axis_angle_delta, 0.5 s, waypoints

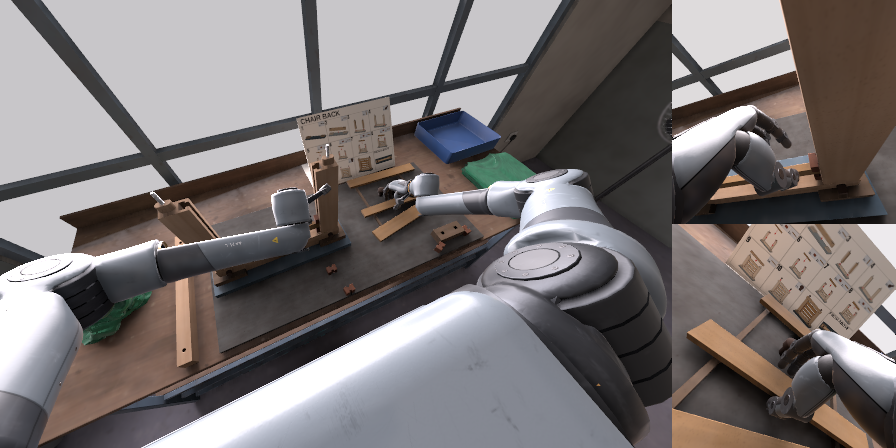R 575 -486 36, 3 -1 -100, 100 0 3, 44, tips 17 17 124, 26 77 125, 6 77 124, -13 40 67. L 537 -108 188, 1 -29 -96, -96 -27 7, 18, tips 17 -22 123, 26 -70 125, 6 -44 75, -13 -41 67. Base. Head -24 55. Camera 116 -30 742, 52 -23 -82, -41 -91 0

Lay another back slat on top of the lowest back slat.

right position: 0.0 0.0 0.0; gripper: 3.3; thumb: 0.0 0.5 0.0; index: -0.1 -0.6 0.0; middle: 0.0 -0.8 0.0; ring: 0.0 0.0 0.0
left position: 0.0 0.0 0.0; gripper: 1.8; thumb: 0.0 0.0 0.0; index: 0.0 0.0 0.0; middle: 0.0 0.0 -0.1; ring: 0.0 0.0 0.0
base: 0.0 0.0 0.0
